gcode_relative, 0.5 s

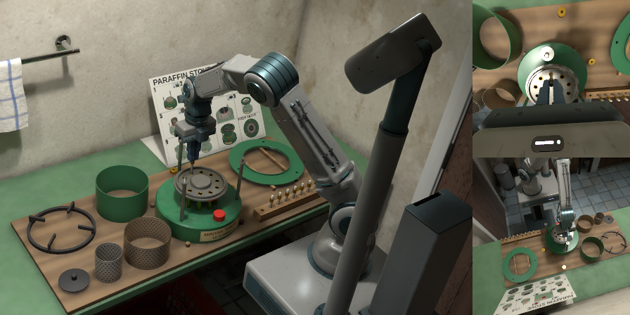R 558 130 204, 0 0 -100, 2 -100 0, 7. Base. Camera -630 977 1253, 62 -53 -58, -58 -81 12

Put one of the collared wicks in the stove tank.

G91 G1 X0.2 Y0.2 Z-32.5 A0.0 B0.0 C0.0 S6.9
